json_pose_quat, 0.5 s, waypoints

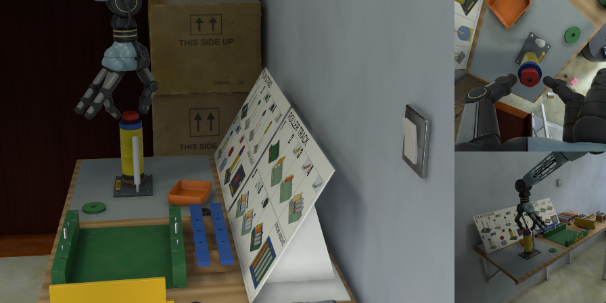R 410 754 212, 1 0 -100, -62 -79 0, 52, tips 0 -39 176, 30 124 157, 0 37 178, -30 124 157. Camera 1217 -962 723, -29 90 -32, 95 30 -1
{"arm": {"position": [0.410, 0.754, 0.212], "rotation": [0.000, -0.945, 0.328, -0.004], "gripper": 0.052, "thumb": [0.000, -0.039, 0.176], "index": [0.030, 0.124, 0.157], "middle": [0.000, 0.037, 0.178], "ring": [-0.030, 0.124, 0.157]}}

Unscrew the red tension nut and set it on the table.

{"arm": {"position": [0.410, 0.755, 0.202], "rotation": [0.002, -0.945, 0.327, -0.004], "gripper": 0.039, "thumb": [0.000, -0.032, 0.176], "index": [0.030, 0.126, 0.157], "middle": [0.000, 0.030, 0.178], "ring": [-0.030, 0.126, 0.157]}}
